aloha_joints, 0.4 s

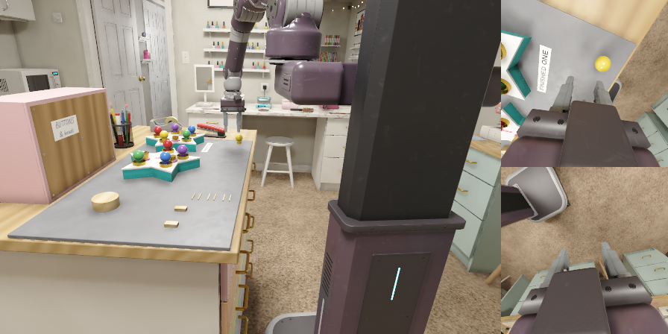R joints 14 21 36 112 -1 11 -90, 349 -258 178, 0 0 -100, 98 -22 0, 63. L joints 14 63 21 62 -1 35 -13, 532 308 81, -1 1 -100, 0 -100 -1, 41. Torso joints 871. Base. Camera -646 351 348, 93 -10 -35, -10 -100 2
[0.244, 1.104, 0.358, 1.076, -0.012, 0.605, -0.234, 0.44, 0.236, 0.363, 0.629, 1.954, -0.010, 0.195, -1.575, 0.67, 0.871, 0.000, 0.000, 0.000]

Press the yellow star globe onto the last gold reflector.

[0.165, 1.215, 0.289, 0.948, 0.006, 0.686, -0.170, 0.44, 0.236, 0.362, 0.630, 1.955, -0.007, 0.194, -1.578, 0.67, 0.871, 0.000, 0.000, 0.000]
